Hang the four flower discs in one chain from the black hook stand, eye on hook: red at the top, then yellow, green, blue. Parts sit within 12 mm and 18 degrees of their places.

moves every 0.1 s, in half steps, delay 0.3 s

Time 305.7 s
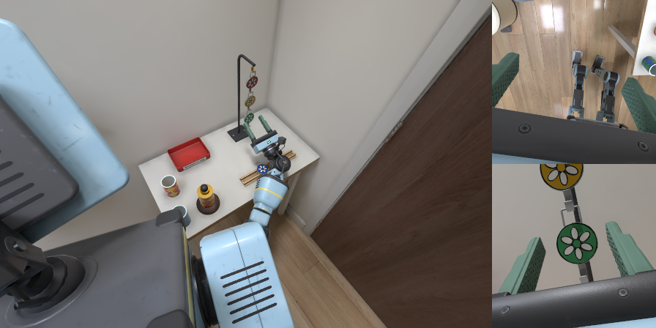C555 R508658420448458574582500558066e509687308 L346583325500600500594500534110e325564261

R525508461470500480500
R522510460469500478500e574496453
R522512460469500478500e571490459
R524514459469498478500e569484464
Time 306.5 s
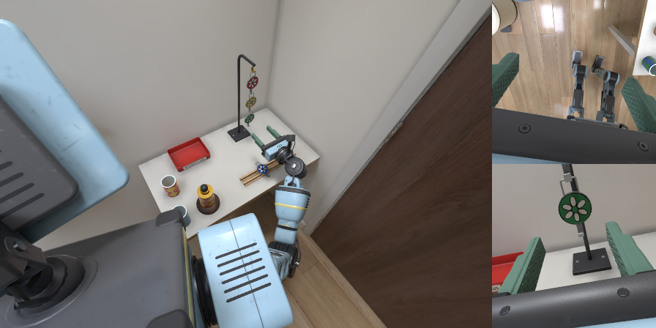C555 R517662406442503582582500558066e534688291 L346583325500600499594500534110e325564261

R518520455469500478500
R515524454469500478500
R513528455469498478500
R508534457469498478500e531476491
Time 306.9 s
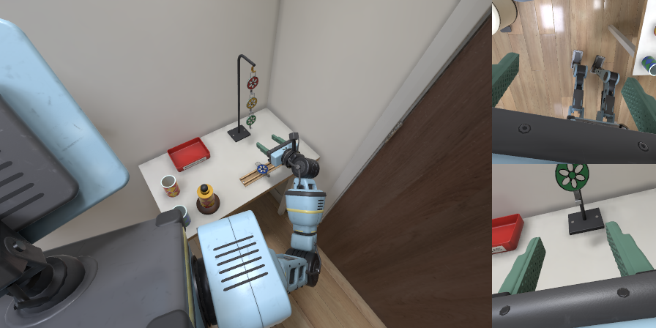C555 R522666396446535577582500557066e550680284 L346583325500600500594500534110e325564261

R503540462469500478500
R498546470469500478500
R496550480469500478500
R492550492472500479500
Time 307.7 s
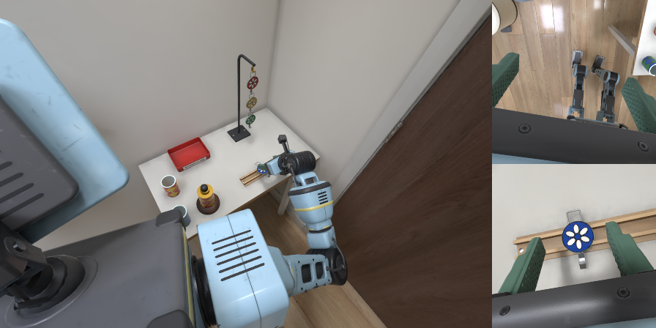C555 R523683382464579550582500557066e562668287 L346583325500600500594500534110e325564261

hold
hold
hold
R494518507
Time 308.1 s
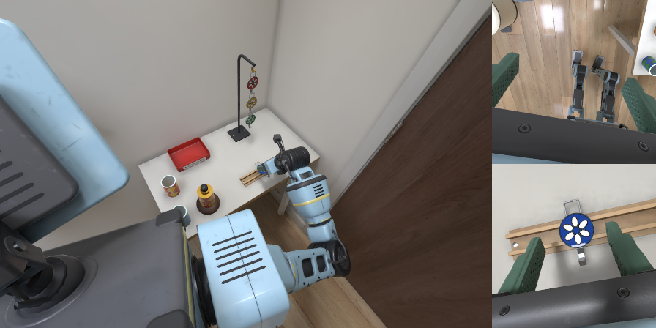C555 R523685382467582547582500557066e562667288 L346583325500600500594500534110e325564261

R490536513
R487548516
R488550518e480520504
R491542515
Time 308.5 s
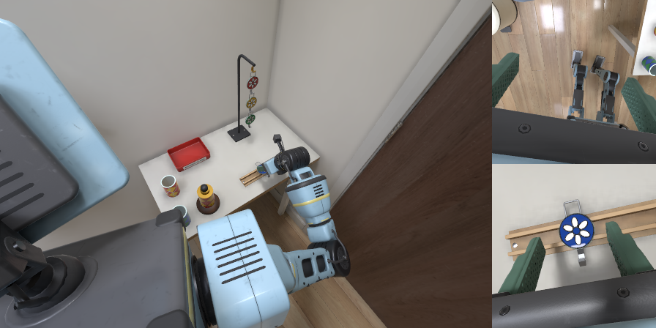C555 R522688383467582547582500558066e561668288 L346583325500600500594500534110e325564261

R493528509
R495514504
hold
hold
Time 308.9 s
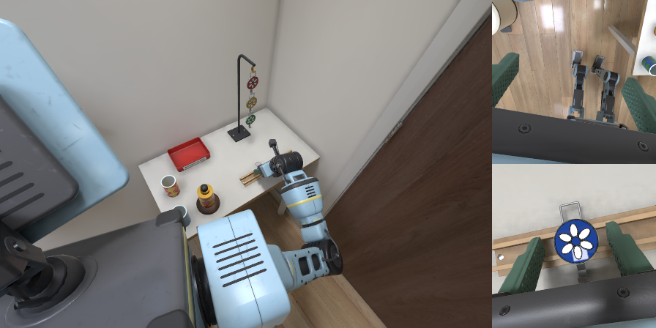C555 R520697387467582547582500558066e558672289 L346583325500600500594500534110e325564261

R502500499500500500476
hold
R500500500
hold
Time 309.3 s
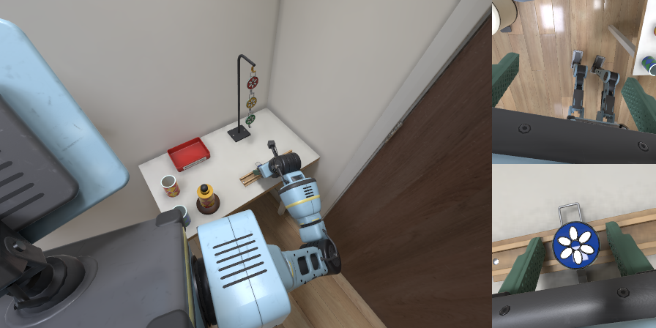C555 R520699387467582547582500558066e558672289 L346583325500600500594500534110e325564261

hold
hold
R501484502503500501500
R501466502505500502504
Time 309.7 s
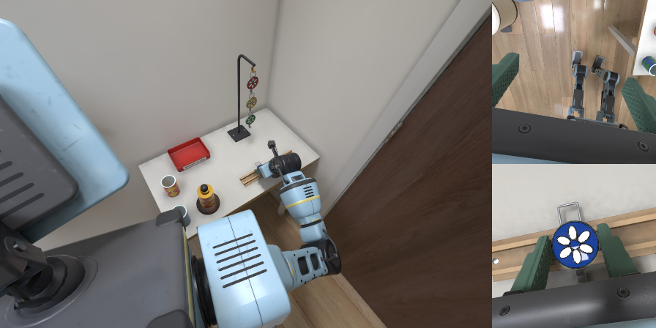C555 R520699387467582547582500558049e558672289 L346583325500600500594500534110e325564261

R500458504513498510500
R499458507522498517500
R500458511528500519500
R502458514528500519500
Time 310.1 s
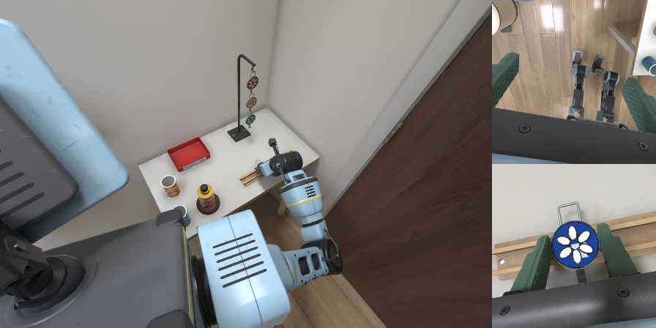C555 R520693387464579550581500558049e559671288 L346583325500600500594500534110e325564261

R503460518528500521500
R505464522528500521500e472528486
R503470527528500519500
R502474534528500519500
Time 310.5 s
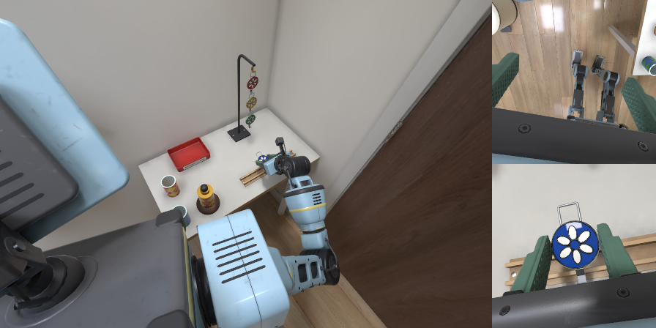C555 R520684391454561565581500558049e556676283 L346583325500600500594500534110e325564261

R499482538528500521500
R492488538528500521500
R488492538526502519500
R485494537526502519500
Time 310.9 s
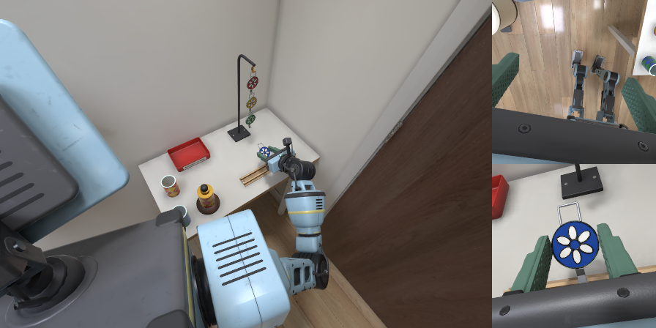C555 R521678397446538575581500558049e549681283 L346583325500600500594500534110e325564261

R484494535528500519500
R483496531528500519500
R482496529528500519500
R483498527525500518500
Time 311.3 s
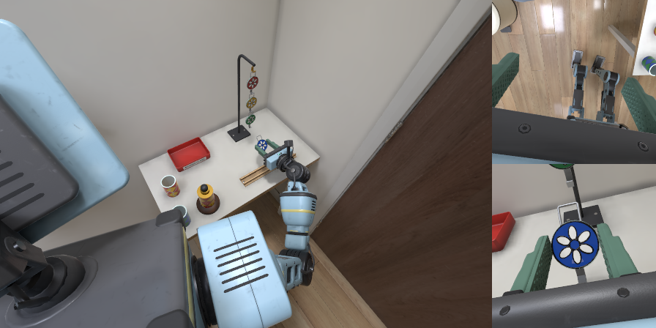C555 R518677405443517580582500558049e542685286 L346583325500600500594500534110e325564261

R490498517515500511500
hold
hold
R499500498
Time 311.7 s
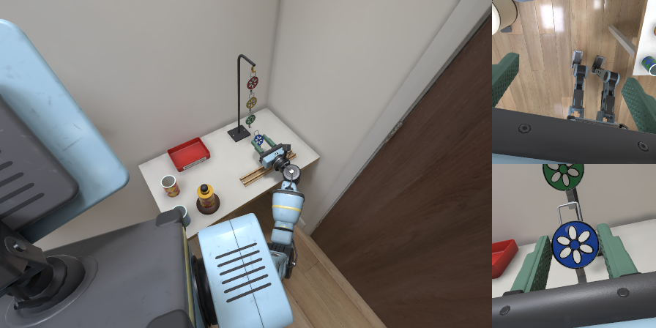C555 R514676411442493581582500558049e528690292 L346583325500600500594500534110e325564261

R498500501
R493500509
R487500521
R482502525
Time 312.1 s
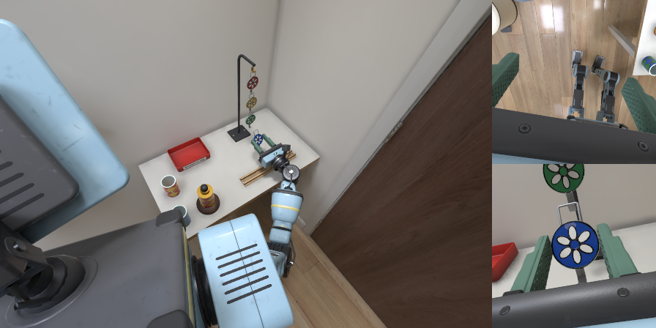C555 R514676411442493581582500558049e528690292 L346583325500600500594500534110e325564261

R482502525
R485502522500502500500
R486502519
R489508511503500501500
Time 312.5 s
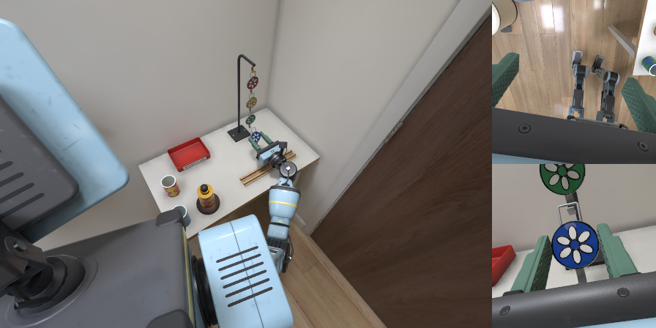C555 R511676416442493581582500558049e526689296 L346583325500600500594500534110e325564261

R494512507
R499514503
R501514502
R500510500
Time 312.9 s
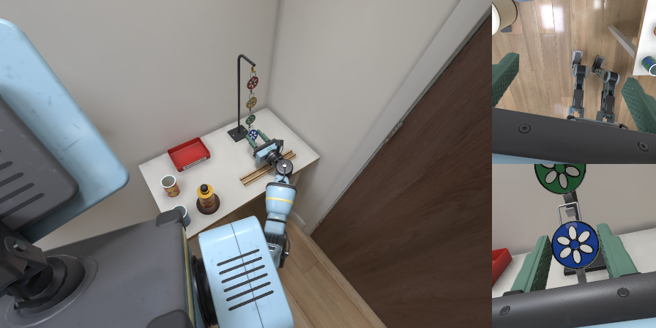C555 R509678419443492582582499557049e524689299 L346583325500600500594500534110e325564261

hold
hold
R500500500500500500517
hold
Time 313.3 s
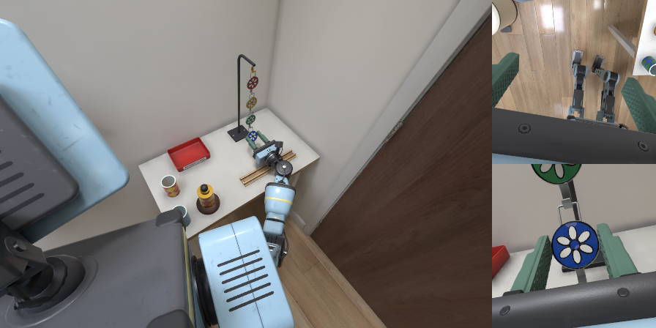C555 R509679419443492582582499557049e523689299 L346583325500600500594500534110e325564261

hold
hold
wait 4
R505500491500500500514e495504493
R516498476
